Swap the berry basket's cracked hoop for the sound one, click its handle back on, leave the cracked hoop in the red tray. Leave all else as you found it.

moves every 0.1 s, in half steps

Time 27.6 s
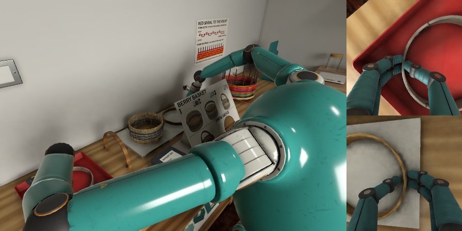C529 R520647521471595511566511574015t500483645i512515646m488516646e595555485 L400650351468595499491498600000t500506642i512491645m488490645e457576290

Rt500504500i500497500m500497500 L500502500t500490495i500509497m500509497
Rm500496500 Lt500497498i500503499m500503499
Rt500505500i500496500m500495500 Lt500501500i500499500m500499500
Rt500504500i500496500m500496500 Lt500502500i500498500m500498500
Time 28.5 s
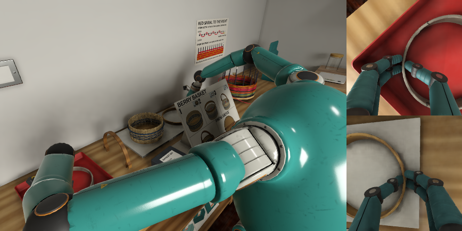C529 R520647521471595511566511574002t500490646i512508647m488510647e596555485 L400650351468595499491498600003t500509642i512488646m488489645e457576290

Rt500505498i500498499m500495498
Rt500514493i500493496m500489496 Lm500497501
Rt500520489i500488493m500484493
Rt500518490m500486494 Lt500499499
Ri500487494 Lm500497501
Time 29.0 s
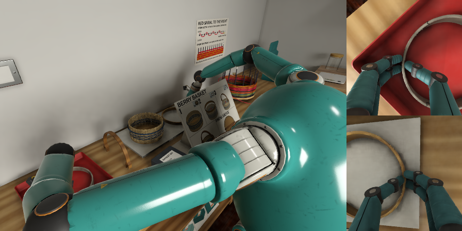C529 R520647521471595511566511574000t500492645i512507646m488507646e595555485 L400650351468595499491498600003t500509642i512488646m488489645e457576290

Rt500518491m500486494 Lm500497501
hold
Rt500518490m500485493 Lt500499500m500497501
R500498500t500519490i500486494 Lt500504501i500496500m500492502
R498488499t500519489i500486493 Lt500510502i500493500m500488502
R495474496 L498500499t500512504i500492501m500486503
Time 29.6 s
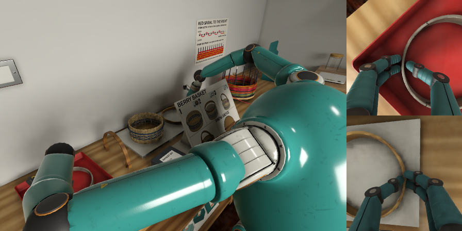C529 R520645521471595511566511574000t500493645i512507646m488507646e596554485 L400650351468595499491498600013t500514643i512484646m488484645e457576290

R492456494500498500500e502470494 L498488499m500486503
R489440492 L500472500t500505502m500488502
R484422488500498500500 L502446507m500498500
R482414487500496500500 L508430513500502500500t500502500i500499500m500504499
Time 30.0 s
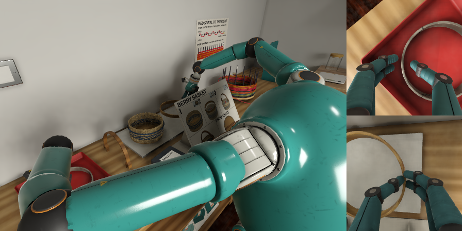C529 R517631518471595511565511575000t500493645i512507646m488507646e597547484 L401642352468595499491498600027t500521645i512480646m488473647e457573289

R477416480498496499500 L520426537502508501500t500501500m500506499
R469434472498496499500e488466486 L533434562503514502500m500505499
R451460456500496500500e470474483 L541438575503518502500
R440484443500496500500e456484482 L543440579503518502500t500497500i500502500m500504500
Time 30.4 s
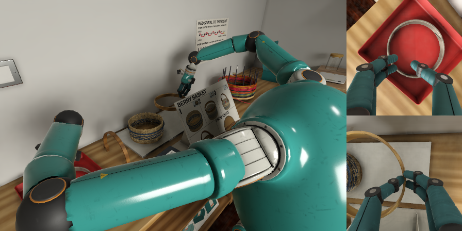C529 R509619510471595510562511577000t500493645i512507646m488507646e594540481 L409627366466594505502496600026t500522645i512479646m488478646e456570292

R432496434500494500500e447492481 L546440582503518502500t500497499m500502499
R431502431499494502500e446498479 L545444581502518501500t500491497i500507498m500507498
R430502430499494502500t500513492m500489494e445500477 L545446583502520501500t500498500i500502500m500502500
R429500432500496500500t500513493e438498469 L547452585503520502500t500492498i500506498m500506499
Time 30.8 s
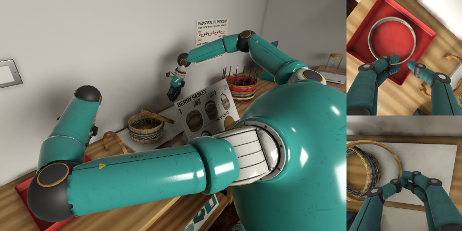C529 R493619495470595509559511580000t500499642i512503644m488503644e582539476 L419615384465593511516494598015t500516644i512484646m488483646e452571303

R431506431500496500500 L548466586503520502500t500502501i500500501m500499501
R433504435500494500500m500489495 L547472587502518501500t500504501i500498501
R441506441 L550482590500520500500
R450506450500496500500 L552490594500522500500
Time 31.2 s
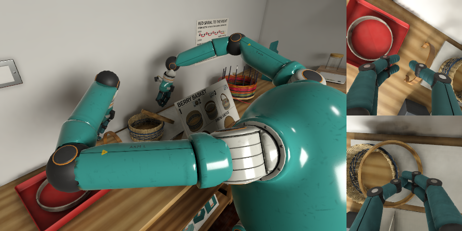C529 R480620482471595507557511582000t500499642i512503644m488503645e569541469 L430609403467593517531494595019t500519645i512483646m488483646e449574318

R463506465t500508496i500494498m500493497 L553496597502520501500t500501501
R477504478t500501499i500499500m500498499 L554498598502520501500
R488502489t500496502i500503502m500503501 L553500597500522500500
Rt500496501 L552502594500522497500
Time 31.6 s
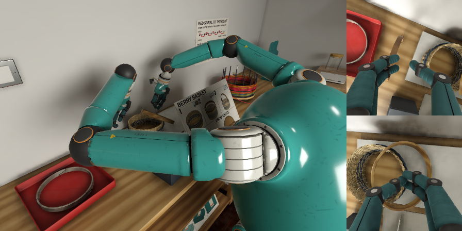C529 R475620477471595507556511582000t500496643i512505645m488505645e564543466 L442609424470593522546494589020t500519646i512482647m488482646e450576338

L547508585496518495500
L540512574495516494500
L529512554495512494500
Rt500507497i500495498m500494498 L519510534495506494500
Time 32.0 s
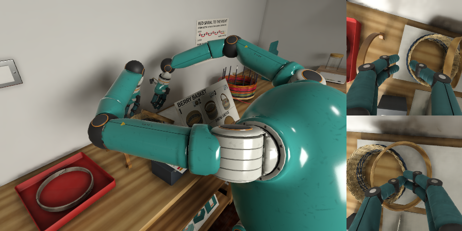C529 R475621477471595507556511582000t500494644i512506646m488506646e564543466 L449611438476595521554495584020t500519646i512482647m488482646e455577354

Rt500515493i500489495m500488495 L510504517
Rt500518491i500486493m500486493
Rt500510495i500492496m500492496
Rt500502499i500498499m500497499
Rt500499500i500501500m500500501
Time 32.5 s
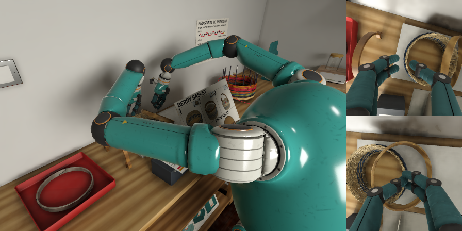C529 R475620477471595507556511582000t500498643i512504645m488504645e564543466 L451612440478595520555495584020t500519646i512482647m488482646e456577356

R504502501496504502500t500494501i500504501m500504501
R512506501493510502500t500486502i500512501m500512501
R521510506488518503500t500481502i500516501m500517501e520494513
R528512506482524504500i500514501e522494517
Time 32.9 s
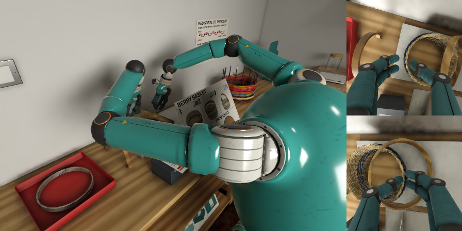C529 R478622478470595504561516577010t500486645i512513646m488513646e566542468 L451612440478595520555495584020t500519646i512482647m488482646e456577356

R534516508478530506500
R541520508475536507500
R543520509474538505500i500501500
R543520509471538506500t500500501m500500499
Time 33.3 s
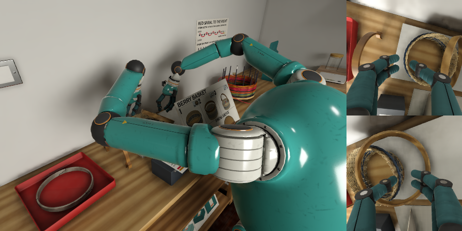C529 R486625480465594496578531555027t500477645i512521647m488521647e575542473 L451612440478595520555495584020t500519646i512482647m488482646e456577356

R544522508471538506500
R544520508471540506500t500501500
R546522509471540506500
R543520509474536505500
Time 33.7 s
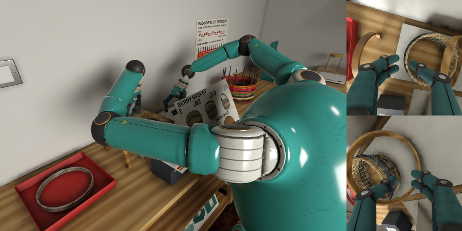C529 R494629481460591487587542526026t500478646i512521647m488521646e586544480 L451612440478595520555495584020t500519646i512482647m488482646e456577356

R538518509476532505500
R531514505482526504500
R523510502486520502500
R514508501490514503500e512500504
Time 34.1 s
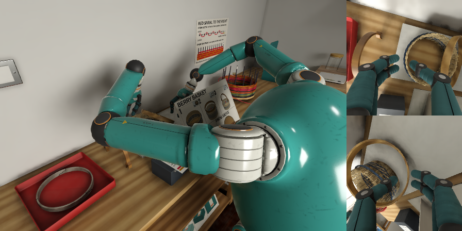C529 R502633483453586483588547496026t500478645i512521647m488521646e595546483 L451612440478595520555495584020t500519646i512482647m488482646e456577356

hold
hold
hold
hold
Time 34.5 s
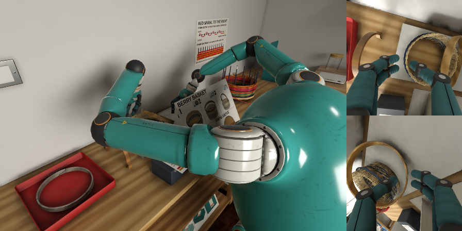C529 R503633483451586483587548493026t500478645i512521647m488521646e595545483 L451612440478595520555495584020t500519646i512482647m488482646e456577356

R495512496498500499500t500504500i500495500m500497501
R492524491m500496501
R488532486t500504500
R485532486499500502500t500503499i500497499m500498499
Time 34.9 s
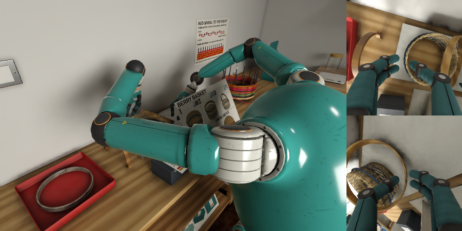C529 R501638481452586482588548492019t500482645i512517647m488518647e593548483 L450612440478595520555495584020t500519646i512482647m488482646e456577356

R486530485t500509497i500493498m500493498
R490526487t500501500i500499500m500499500
R494514491t500498501
Rt500496502i500503501
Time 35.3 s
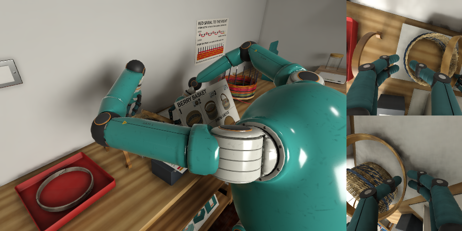C529 R499643478451585481587548492013t500485645i512514646m488515646e589551483 L450612440478595520555495584020t500519646i512482647m488482646e456577356

R500500500m500501500
Rt500503500i500496500m500496500
Rt500505500m500495500
Rt500505500i500495500m500495500
Rt500505500i500495500m500495500
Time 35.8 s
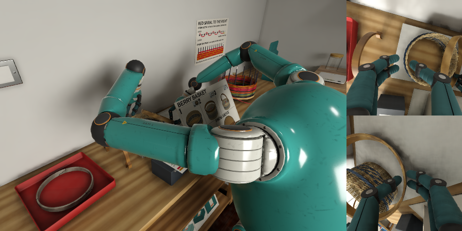C529 R499643478451585481587548492009t500486645i512512647m488513647e589551483 L451612440478595520555495584020t500519646i512482647m488482646e456577356

Rt500505500i500495500m500495500
Rt500505500i500495500m500494500
Rt500501500i500495500m500499500
Rt500507497i500495498m500494497
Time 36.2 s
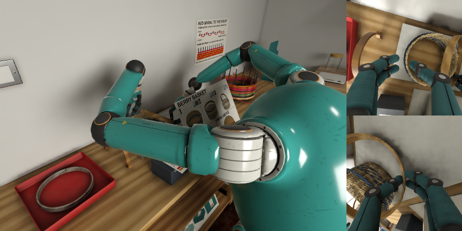C529 R499643478451585481587548492002t500490646i512508647m488509648e589551483 L451612440478595520555495584020t500519646i512482647m488482646e456577356

Rt500515492i500490495m500488494
Rt500521488i500485492m500483492
Rm500484492
R500498500t500520489
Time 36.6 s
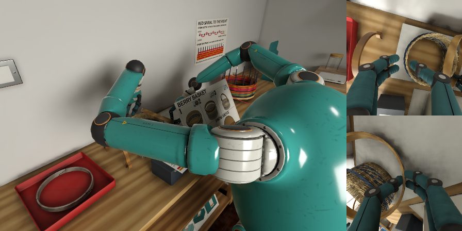C529 R499643478451585481587548492000t500492645i512507646m488508646e589551483 L451612440478595520555495584020t500519646i512482647m488482646e456577356

R500490503504498498500i500485492
R501482508510494497500
R500472510515490496500
R499466512519486494500
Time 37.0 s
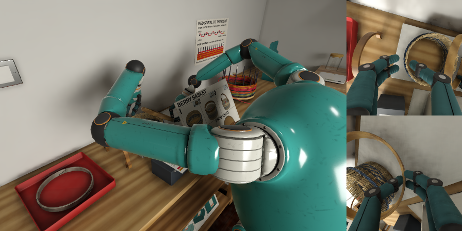C529 R499640480454587485588547499000t500492645i512507646m488508646e588547481 L451612440478595520555495584020t500519646i512482647m488482646e456577356

R492464511520482493500
R488468509522480491500
R486468509523476492500
R482468507523476492500e474472478
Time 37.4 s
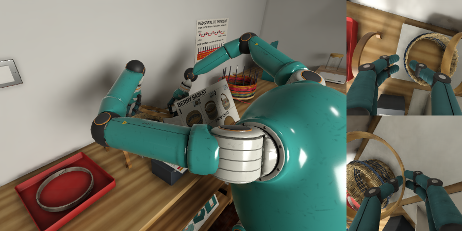C529 R497632482461592494589540520000t500492645i512507646m488508646e585541478 L450612440478595520555495584020t500519646i512482647m488482646e456577356

R482470507523476492500e471472476
R481470506523474492500e474478478
R481472506523474492500
R480474503523474492500
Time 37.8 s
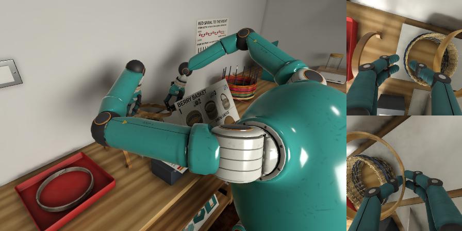C529 R493626484466594503585529543000t500492645i512507646m488508646e579536473 L450612440478595520555495584020t500519646i512482647m488482646e456577356

R472476497520472493500
R463484490516468495500
R456490485512466494500
R453494483511466496500
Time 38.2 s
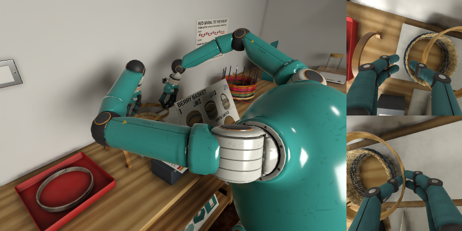C529 R486622482470595508573518565000t500492645i512507646m488508646e572537469 L451612440478595520555495584020t500519646i512482647m488482646e456577356

R453494483510466497500
R460496483507470498500
R470496487504478498500
R479498492504486498500
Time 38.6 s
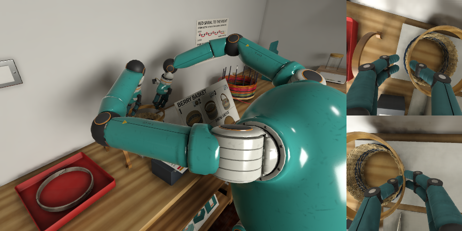C529 R478621478470595507559513580000t500492645i512507646m488508646e565542467 L451612440478595520555495584020t500519646i512482647m488482646e456577356

hold
hold
R500500500
hold
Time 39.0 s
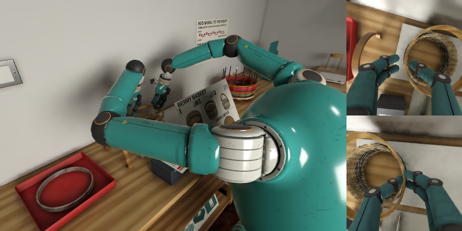C529 R476621478471595507555511582000t500492645i512507646m488508646e564543466 L451612440478595520555495584020t500519646i512482647m488482646e456577356

R500500500 L500502500500502500500
R501504498502500501500 L502512501
R503510500503500502500 L505522504501504498500
R503512500503500502500 L506536505500504497500
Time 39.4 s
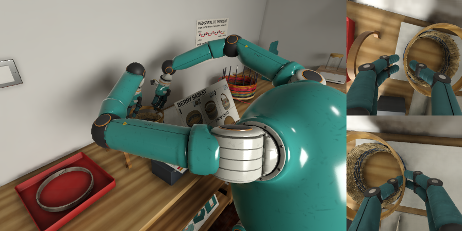C529 R476623478470595508555510583000t500492645i512507646m488508646e564542466 L451615440479595521557494582020t500519646i512482647m488482646e456578356

R501512498 L506544505498504499500
R501506498502500501500 L505542504
R501502498 L503534502
L507520508
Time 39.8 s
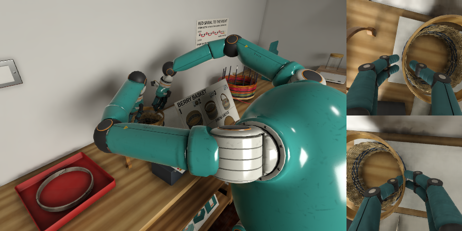C529 R476624477469595509555510583000t500492645i512507646m488508646e564542466 L452623441479596520558495582020t500519646i512482647m488482646e456582356

Rt500516492i500489495m500488495 L509508512
R498500496t500505498i500496499m500496499e496496495 L506502509
R495500494t500499500i500501500m500501500e493496492 L502500504
R492500491t500498500i500502500m500502500e493498492
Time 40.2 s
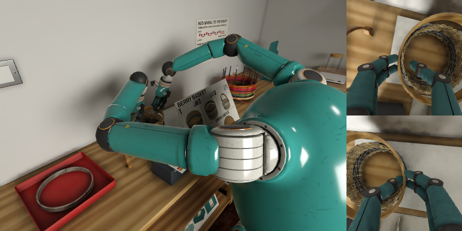C529 R476624477469595510555510583002t500491645i512509647m488510647e564541465 L453624442479596520557495582022t500519646i512480647m488481647e457582358

R493502490t500497499i500503499m500503499 Lm500501500
R494498491t500495500i500503499m500503499 Lm500502500
Rt500494500i500505499m500504499 Li500503499
Li500504499
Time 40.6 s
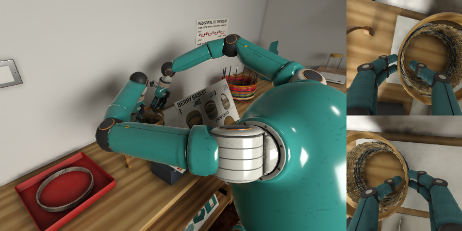C529 R475624476469595509555510583013t500485645i512515646m488516647e563542464 L453624442479596520557495582022t500519646i512480647m488480647e457582358

Ri500503499 Lm500503500
Ri500501500 Li500504499m500503499
hold
hold
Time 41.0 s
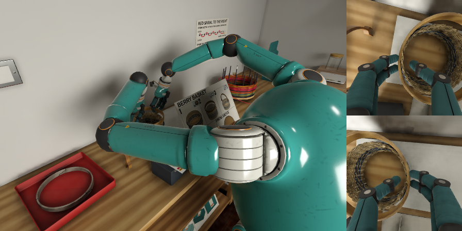C529 R475624475469595509555510583017t500484645i512518647m488518647e563542464 L453624443479596520558495582020t500519646i512482647m488482647e457582358

Rm500497499 Li500503499
R498502499i500498500 L502502501
R501510498i500497500m500496499 L502508501
R501518498m500495499 L503518500
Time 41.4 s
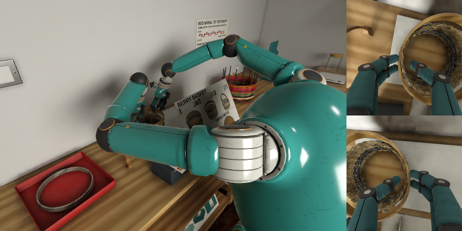C529 R475625475469595509555510583017t500484645i512518647m488518647e563542465 L453625443479596520557495582020t500519646i512482647m488482647e457583358

R501522498 L503524500
R498526499i500497499m500495498 L502528501i500503499
R498526499i500497499m500495498 L502526501
R498524499i500496499m500494498 L502522501
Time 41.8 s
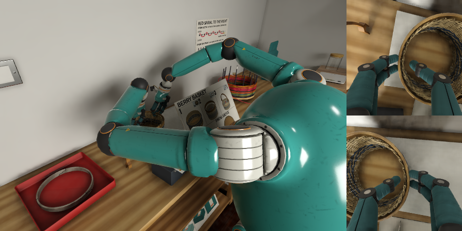C529 R475631476469595509555510583016t500484645i512516647m488517646e562545465 L453631442479596520557495582020t500519646i512481647m488482647e457585357

R500514497 L502514501
hold
Li500504499
Rm500494499
R500502497t500497500i500500499m500497499 L500502500t500504500i500500499m500498500
R502496501 L498496496t500505500i500498499m500497500
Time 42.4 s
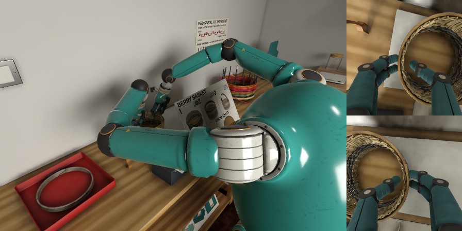C529 R475632476469595509556510583015t500484645i512516647m488516646e562546465 L453632442479596520557495582021t500519646i512481647m488482647e458586357

R505488506i500501499m500498499 L496486492i500497499m500496500
R505464506500498500500i500502500m500499499 L493462492
R503444502502494501500i500502501m500503501 L493440490i500497501
R506434499506476509500i500502501e534458511 L485428469e485472476
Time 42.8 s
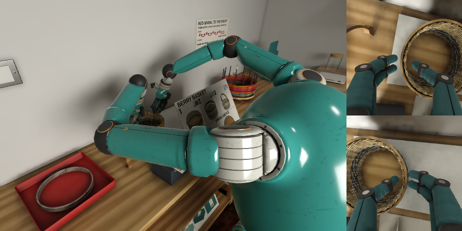C529 R476624476468594509553510584018t500481645i512517646m488515645e564542466 L452624441479596521558495582029t500524646i512479646m488478647e456582356

R515438496511456516500t500503500i500497500m500498501 L473428445
R519440494514444518500t500504500i500495500 L464442428500504503500
R518440496514436521500m500495500 L460454423502508507500
R518444496516434522500t500504500i500496500m500496500 L461478421503514510500
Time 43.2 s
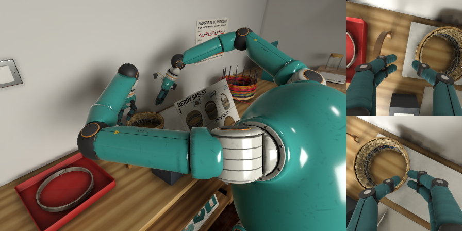C529 R479610475453588503515505599012t500484645i512514646m488513647e578536473 L445611426477595522560496580030t500524646i512477647m488477647e451577342

R518444496516434522500t500504500i500496500m500497500e567512537 L464494428503516512500
R518442496516434522500e559520534 L472502444502514511500
R517444498514436521500t500504499i500496499m500496499e553524529 L482502464500510507500
R517452498513442520500t500501500i500499500m500499500 L492504484
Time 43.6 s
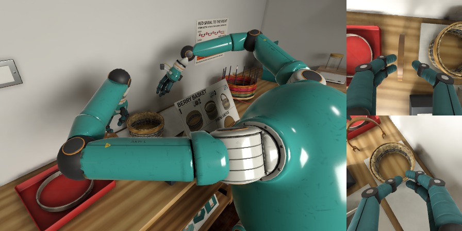C529 R483598474442580487467491594005t500488645i512510646m488510646e592540480 L439610414472592527568499573030t500524646i512477647m488477647e449576327

R511456498511448518500t500505498i500496498m500496498
R508468499509462512500t500500501i500501501m500501501 L500500500500500500500
R504480498507476508500
R501488498504488505500i500502501m500502501
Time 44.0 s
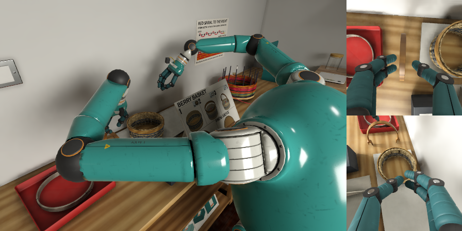C529 R485590474439576476444481581001t500490644i512509646m488509646e596544482 L439610414472592527569499573030t500524646i512477647m488477647e449576326

hold
hold
hold
R500502500 L502512494t500497499i500502499m500502499
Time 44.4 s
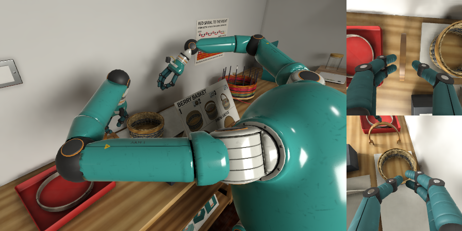C529 R485590473439575475442479579004t500489646i512510646m488510647e596544483 L438610414472592527569499573030t500524646i512477647m488477647e449576326

L504524488500500503500t500493498i500505499m500505499
L506534485t500497499i500502499m500502499
L508538486t500494498i500504499m500504499
L508536489t500502501i500499501m500499501
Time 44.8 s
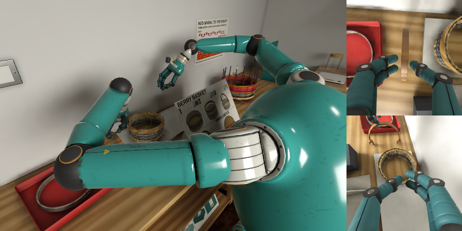C529 R485590473439575475442479579004t500489646i512510646m488510647e596544483 L440617411471592527568500573022t500519644i512480646m488481646e449578322

L508528493t500503501
L505516496
hold
hold
Lt500497501i500505500m500505500
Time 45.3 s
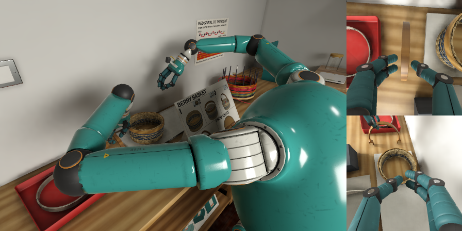C529 R485590473439575475442479579004t500489646i512510646m488510647e596544483 L441621410471592527568500573026t500522645i512479647m488479647e449580321

Lt500496501
Lt500495500i500506500m500506500
Lt500494500i500506500m500506500
Lt500494500i500506500m500506500
